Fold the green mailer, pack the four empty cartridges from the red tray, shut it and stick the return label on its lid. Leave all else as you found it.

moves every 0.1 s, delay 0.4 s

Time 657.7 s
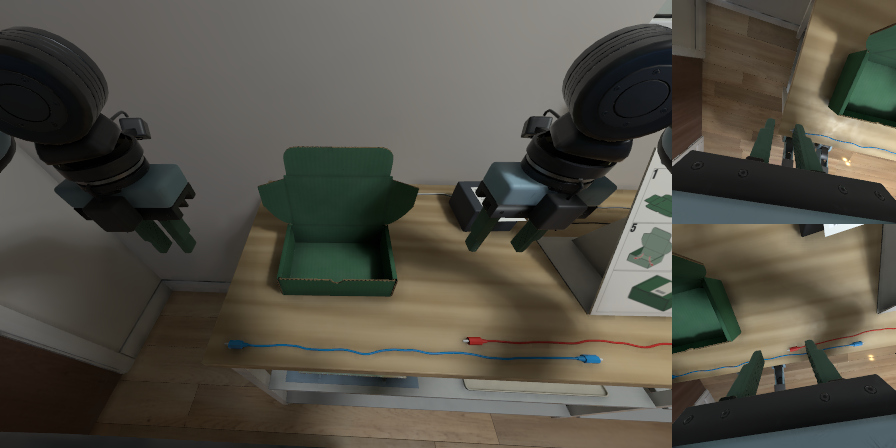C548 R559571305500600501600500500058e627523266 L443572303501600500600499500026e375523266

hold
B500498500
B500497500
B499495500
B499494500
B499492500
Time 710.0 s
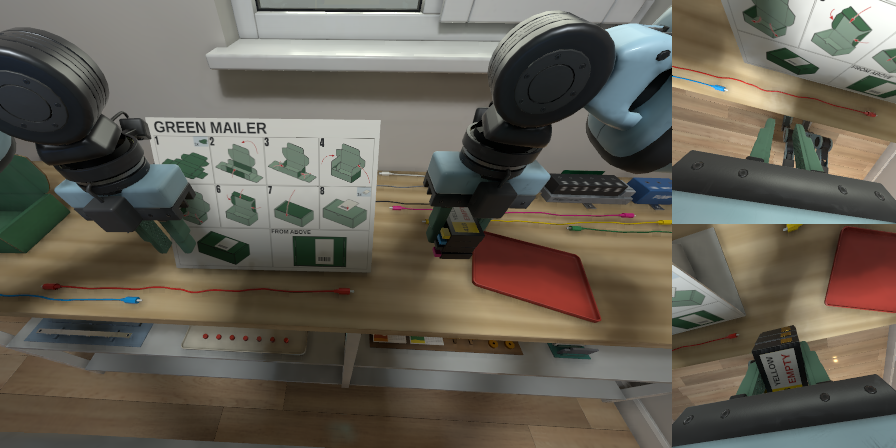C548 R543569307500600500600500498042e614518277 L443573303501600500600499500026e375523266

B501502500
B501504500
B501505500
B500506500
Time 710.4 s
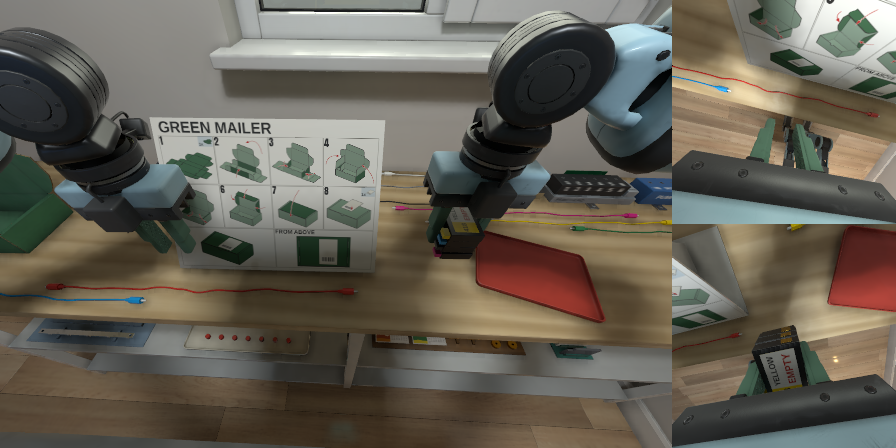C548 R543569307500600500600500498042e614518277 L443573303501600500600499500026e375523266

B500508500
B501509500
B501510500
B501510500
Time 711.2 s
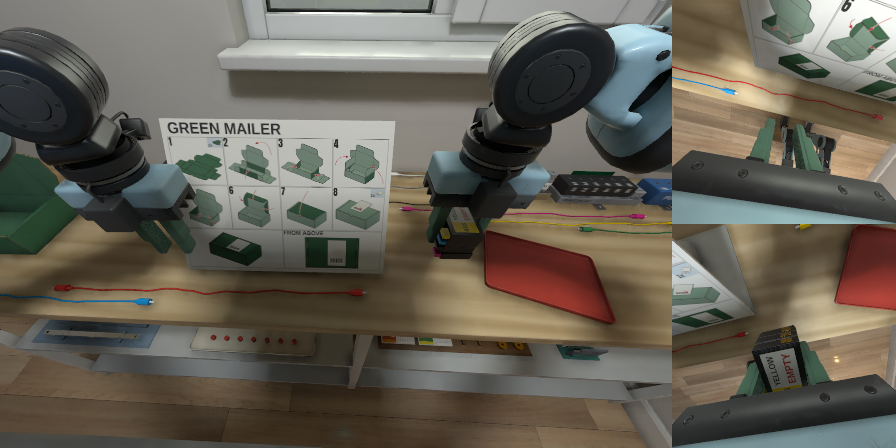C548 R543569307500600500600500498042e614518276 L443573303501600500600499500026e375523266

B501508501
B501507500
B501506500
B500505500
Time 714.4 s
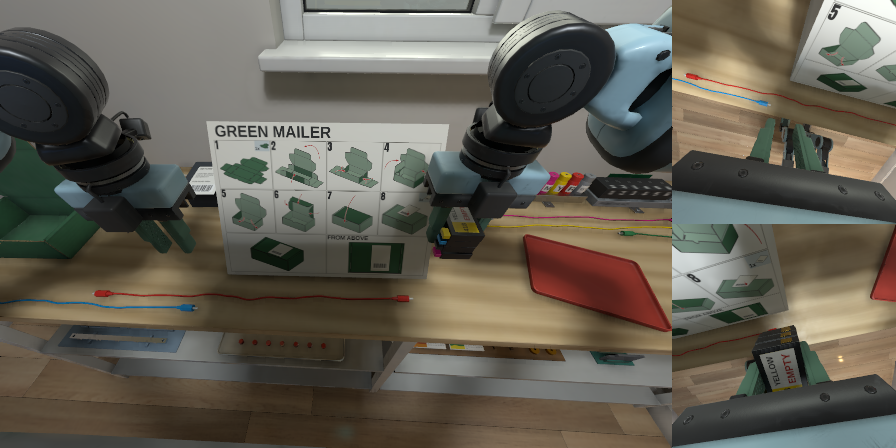C547 R543569307500600500600500498042e614518277 L443572303501600500600499500026e374523266

B501510500
B501510500
B501510500
B501510500
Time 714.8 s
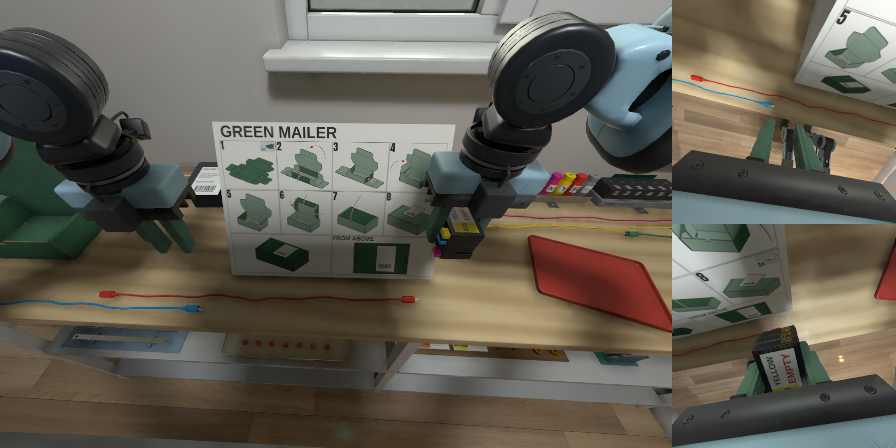C548 R543569307500600500600500498042e614518277 L443573303501600500600499500026e375523266

B501510500
B501509500
B501508500
B501507500
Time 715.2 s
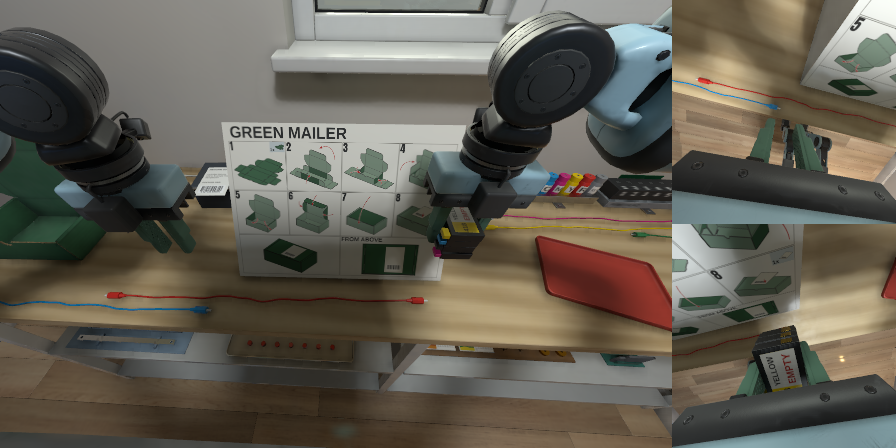C547 R543569307500600500600500498042e615518277 L443573303501600500600499500026e375523266

B501506500
B500504500
B500502500
hold
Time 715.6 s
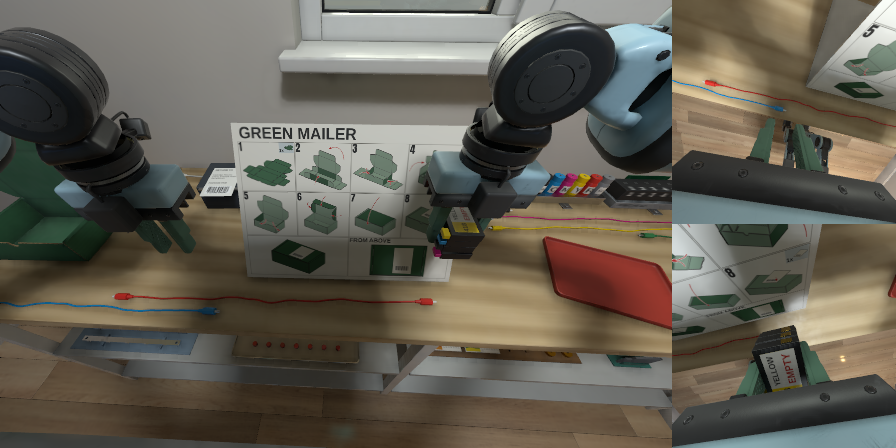C548 R543569307500600500600500498042e615518277 L443573303501600500600499500026e375523266

B500501500
B500503500
B501504500
B501505500
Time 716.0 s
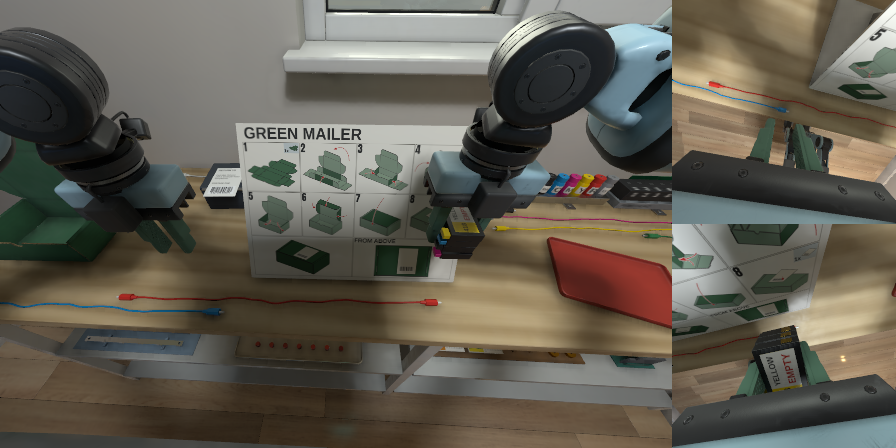C548 R543569307500600500600500498042e615518277 L443573303501600500600499500026e375523266

B501507500
B501508500
B501509500
B501510500
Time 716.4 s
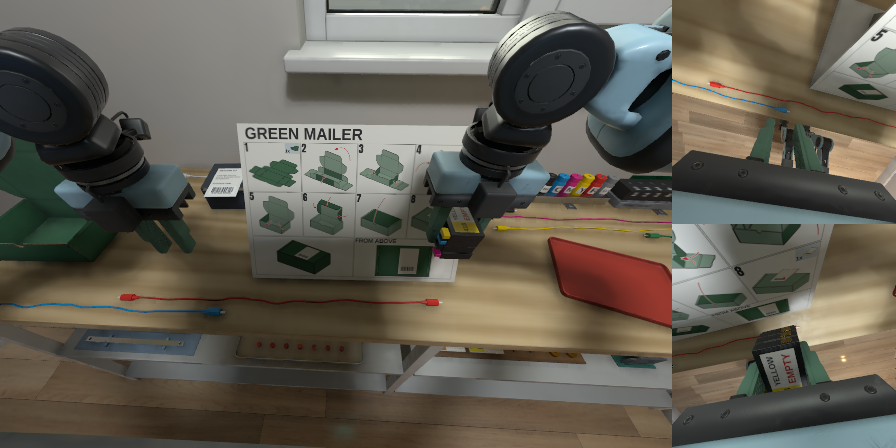C547 R543569307500600500600500498042e615518277 L443573303501600500600499500026e375523266

B501510500
B501510500
B501510500
B501510500
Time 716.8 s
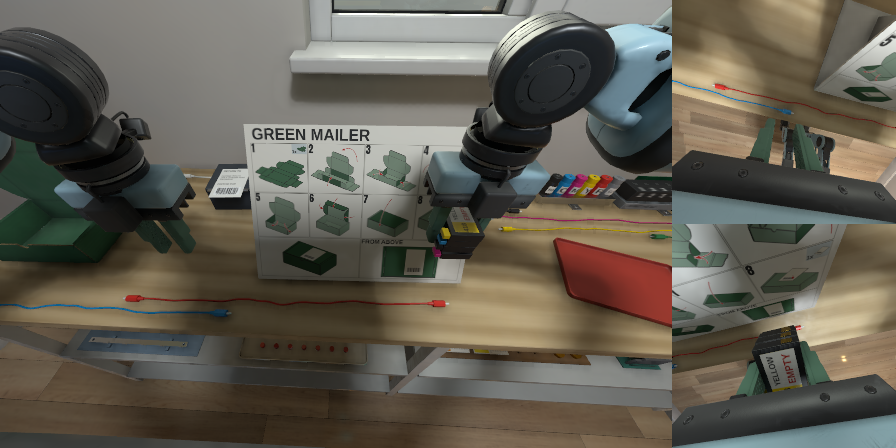C547 R543569307500600500600500498042e615518277 L443573303501600500600499500026e375523266

B501509501
B501508501
B500507500
B500506499
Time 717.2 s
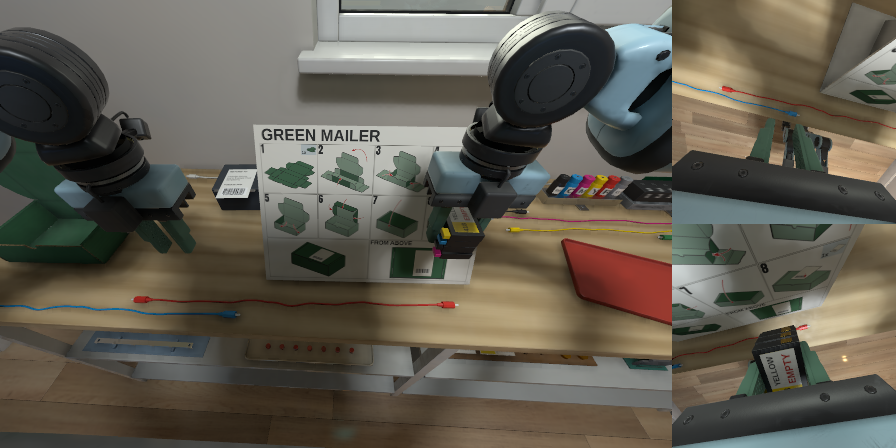C548 R543569307500600500600500498042e614518277 L443573303501600500600499500026e375523266

B500504500
B501502500
R500500500
B500501500
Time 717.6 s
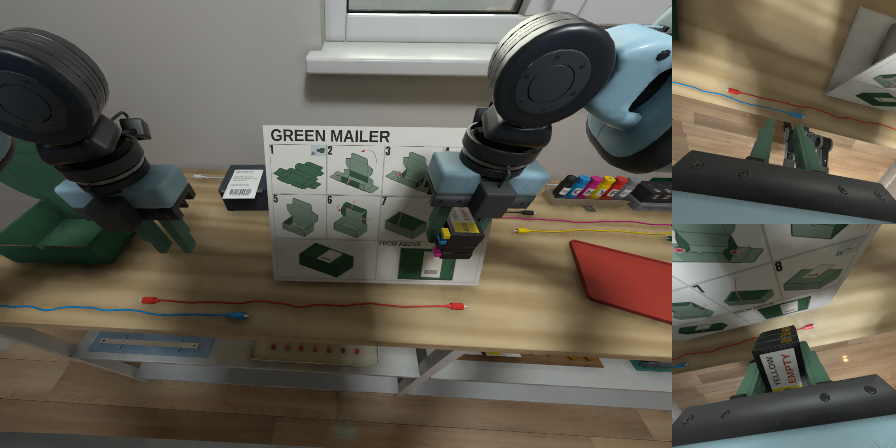C548 R543569307500600500600500498042e615518276 L443573303501600500600499500026e375523266

B500503500
B500505500
B500506500
B501507500
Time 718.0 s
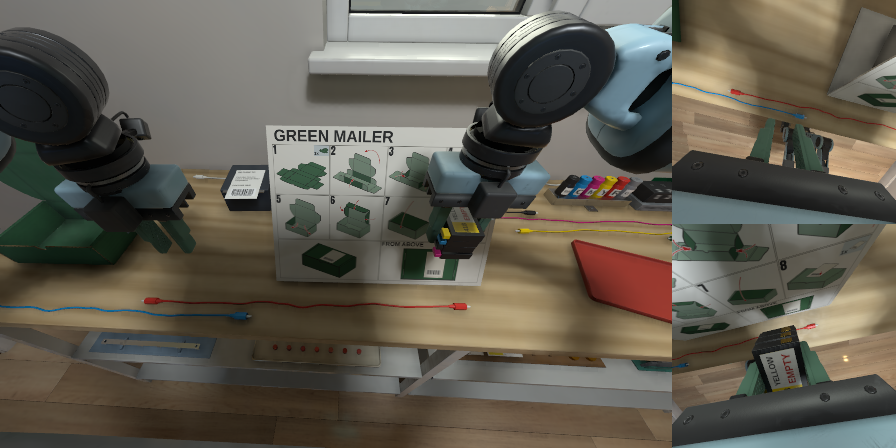C548 R543569307500600500600500498042e614518276 L443573303501600500600499500026e375523266

B501508500
B501509500
B501509500
B501510500
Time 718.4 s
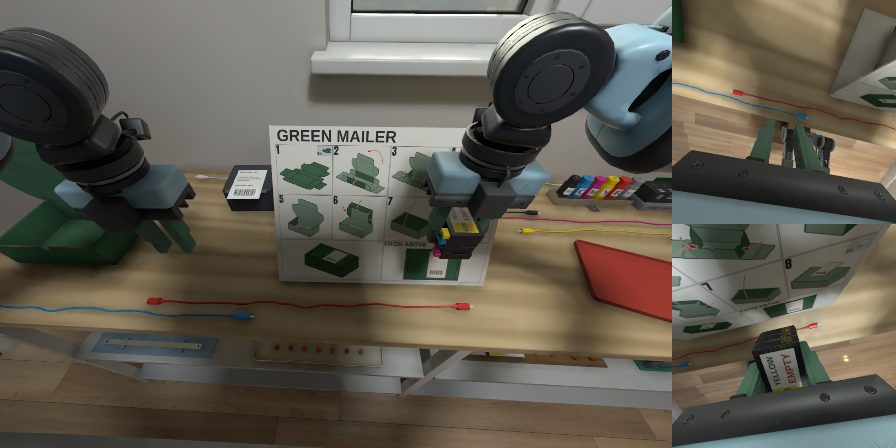C548 R543569307500600500600500498042e614518277 L443573303501600500600499500026e375523266

B501510500
B501510500
B501510500
B501509500
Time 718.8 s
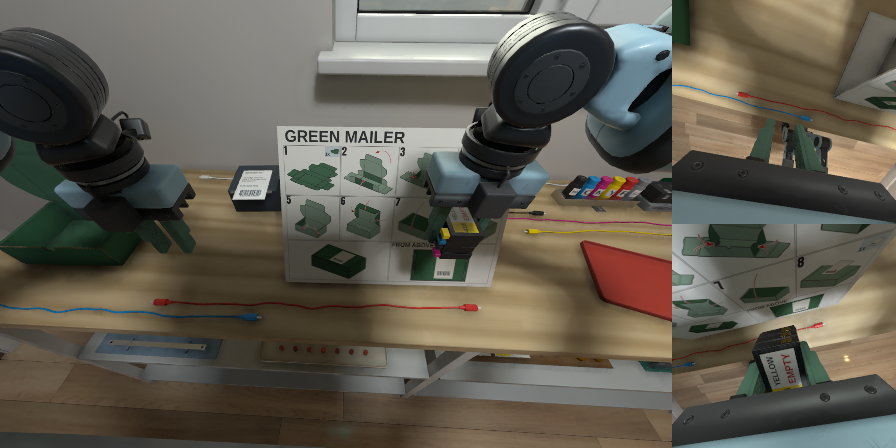C547 R543569307500600500600500498042e615518277 L443573303501600500600499500026e375523266

B501508500
B501507500
B501506500
B500504500
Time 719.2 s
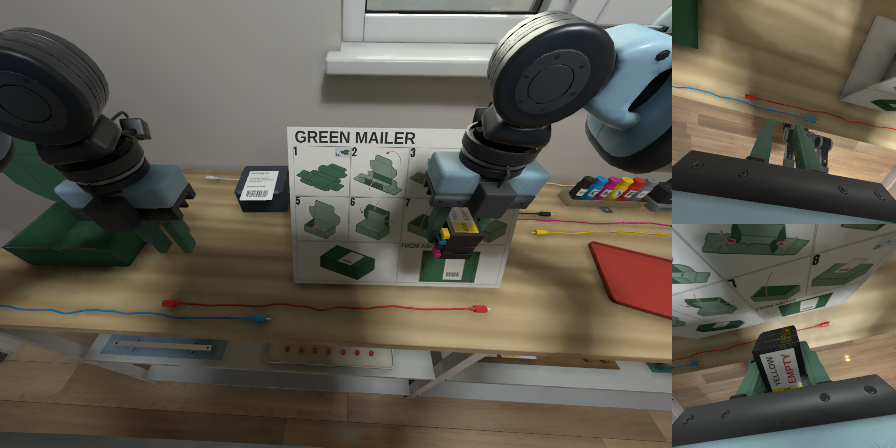C548 R543569307500600500600500498042e614518277 L443573303501600500600499500026e375523266

hold
hold
B500501500
B501503500
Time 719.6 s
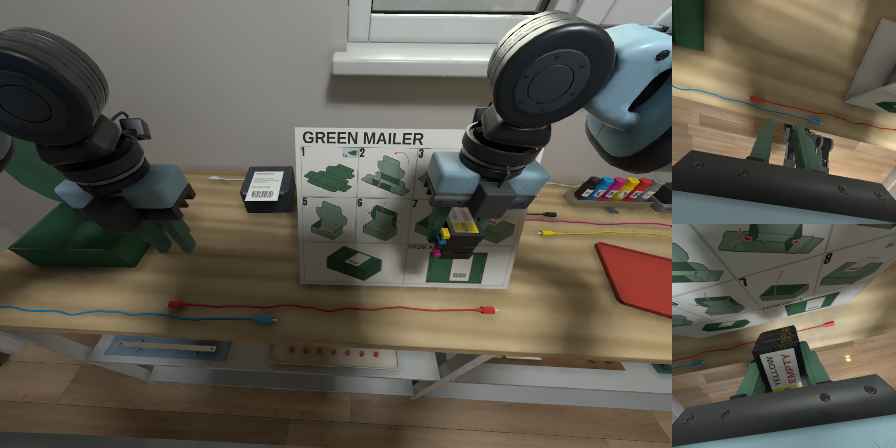C548 R543569307500600500600500498042e614518277 L443573303501600500600499500026e375523266

B501505500
B501506500
B500507500
B501508500
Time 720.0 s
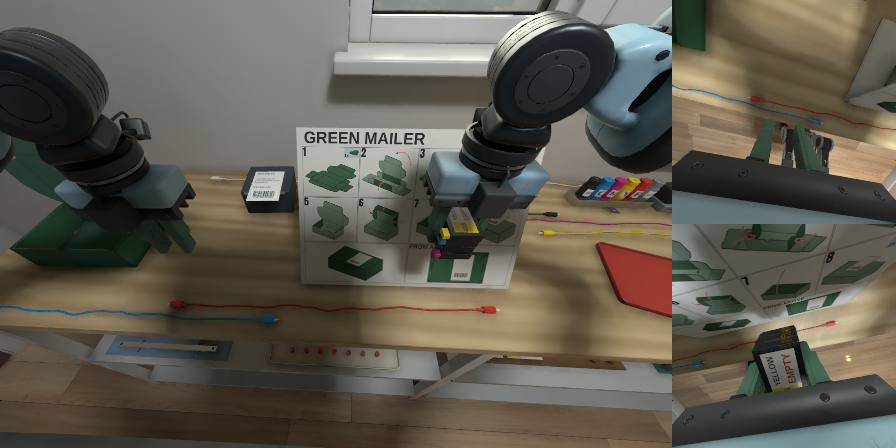C547 R543569307500600500600500498042e614518277 L443573303501600500600499500026e375523266

B501509500
B501510500
B501510500
B501510500
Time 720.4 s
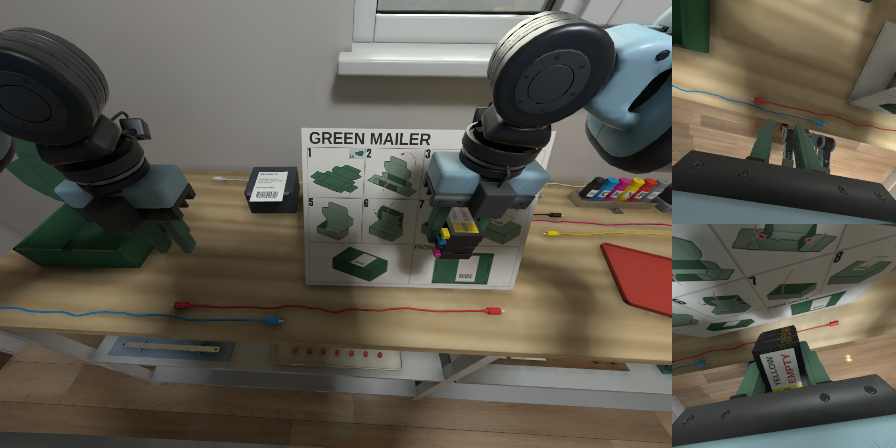C548 R543569307500600500600500498042e614518277 L443573303501600500600499500026e375523266

B501510500
B501510500
B501509501
B501508501
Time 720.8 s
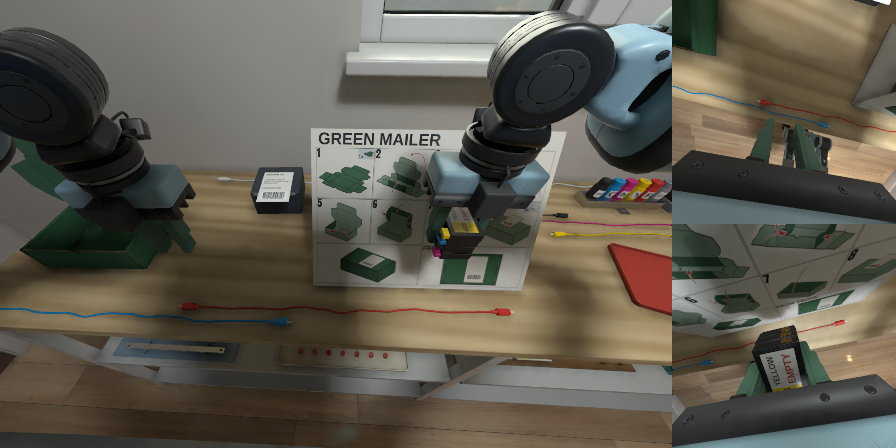C548 R543569307500600500600500498042e614518277 L443573303501600500600499500026e375523266

B501507500
B500505499
B500503500
B500502500
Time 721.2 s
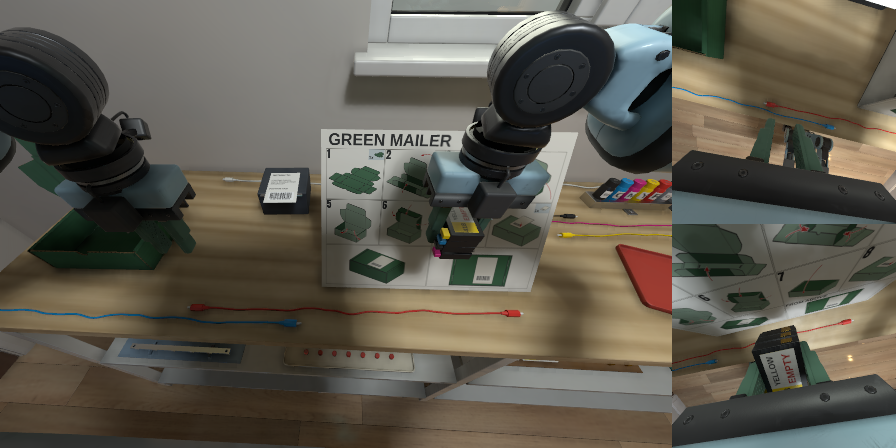C548 R543569307500600500600500498042e615518277 L443573303501600500600499500026e375523266

hold
hold
B500501500
hold
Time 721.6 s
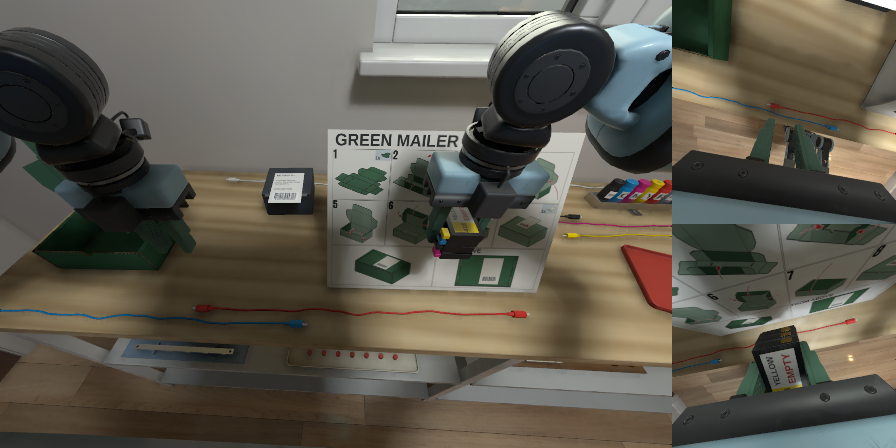C548 R543569307500600500600500498042e615518277 L443573303501600500600499500026e375523266

B500502500
B501503500
B501504500
B500504500
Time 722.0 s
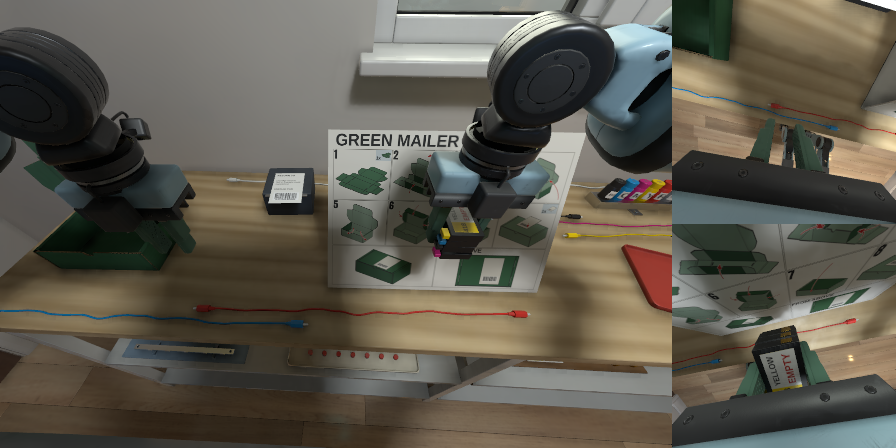C547 R543569307500600500600500498042e614518277 L443573303501600500600499500026e375523266

B500504500
B501505500
B501505500
B501506500
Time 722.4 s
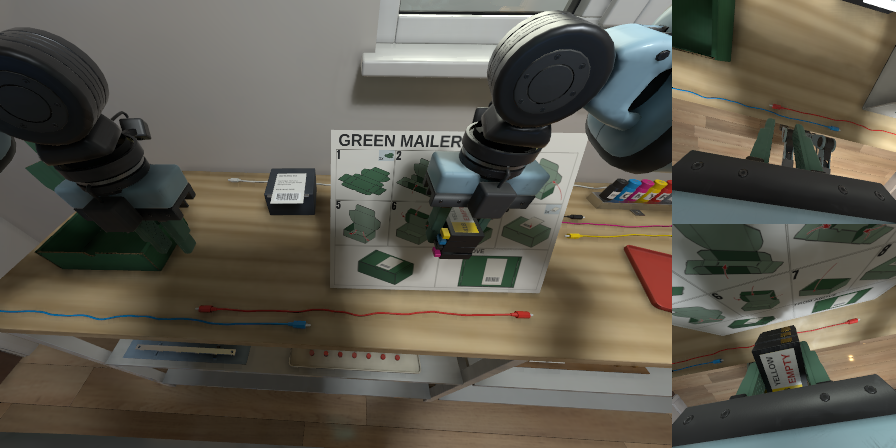C548 R543569307500600500600500498042e614518276 L443573303501600500600499500026e375523266

B500507500
B500507500
B501507500
B501508500
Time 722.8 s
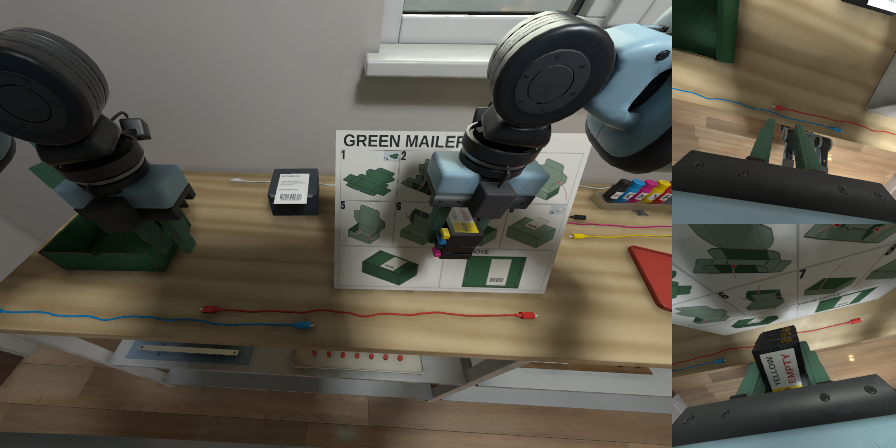C548 R543569307500600500600500498042e615518276 L443573303501600500600499500026e375523266

B501509500
B501509500
B501509500
B501510500
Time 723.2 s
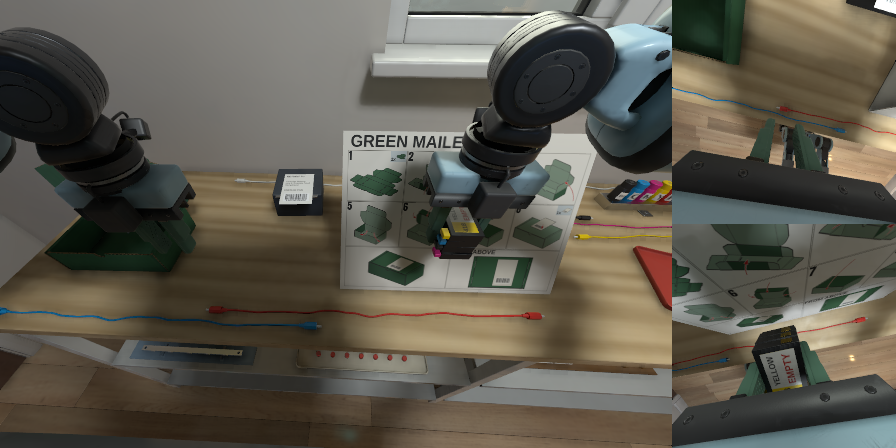C548 R543569307500600500600500498042e614518277 L443573303501600500600499500026e375523266

B501510500
B501511501
B501511501
B501512500
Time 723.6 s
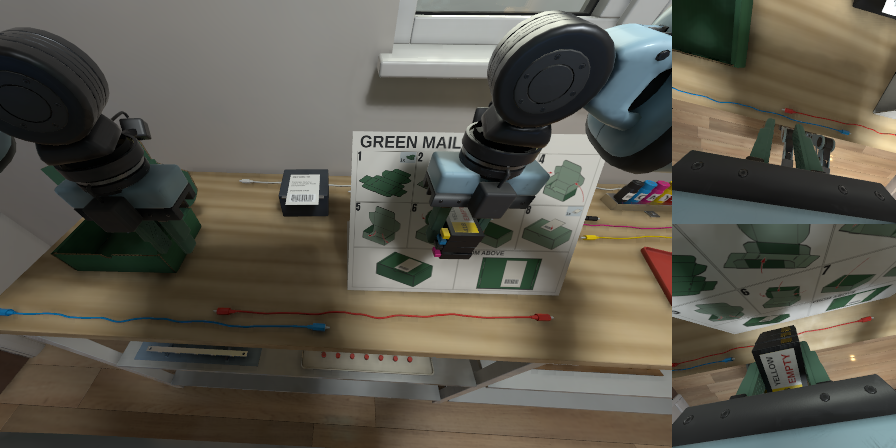C548 R543569307500600500600500498042e614518277 L443573303501600500600499500026e375523266

B501512499
B501513500
B502513500
B502513500
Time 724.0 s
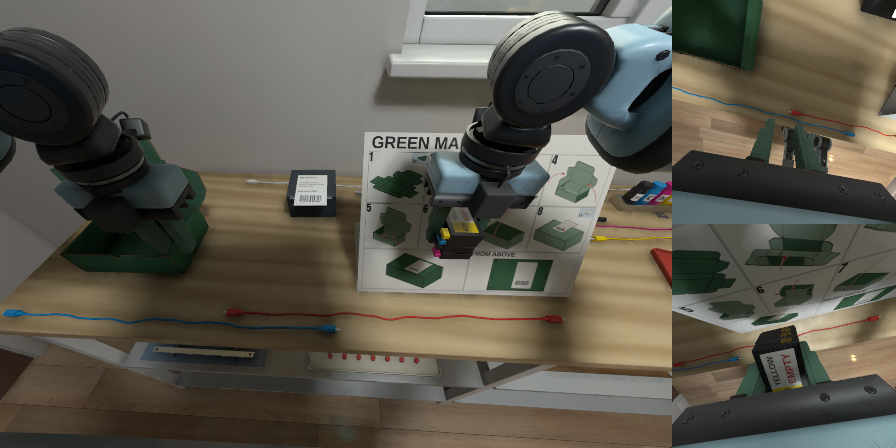C547 R543569307500600500600500498042e615518277 L443573303501600500600499500026e376523266

B502513500
B501514500
B501515500
B501515500
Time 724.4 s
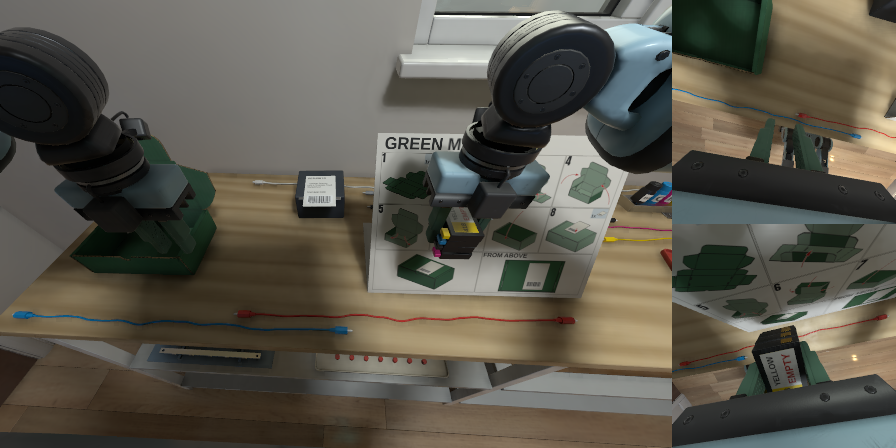C548 R543569307500600500600500498042e615518277 L443573303501600500600499500026e375523266

B502515500
B502515500
B502516500
B501516500
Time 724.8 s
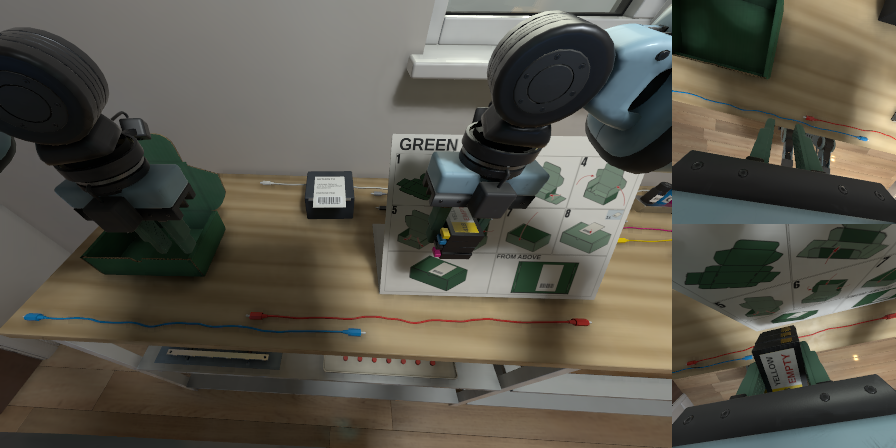C547 R543569307500600500600500498042e615518277 L443573303501600500600499500026e375523266

B501516500
B502516500
B502517500
B502517500
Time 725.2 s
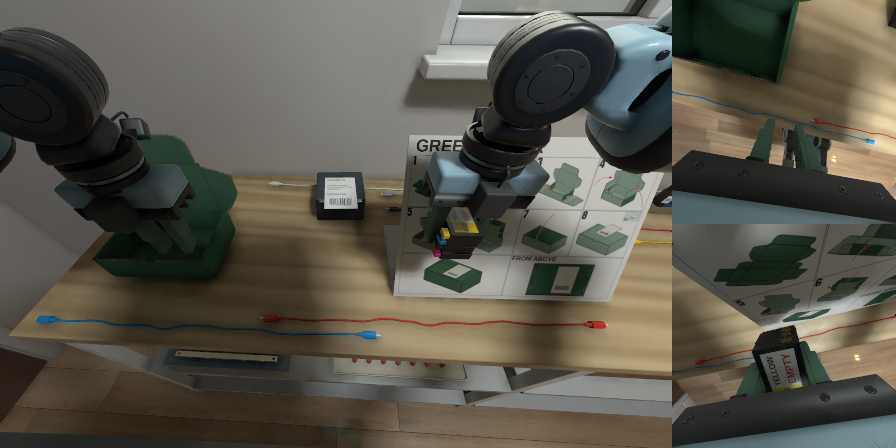C548 R543569307500600500600500498042e615518277 L443573303501600500600499500026e376523266

B502517501
B502517501
B501517500
B501517499
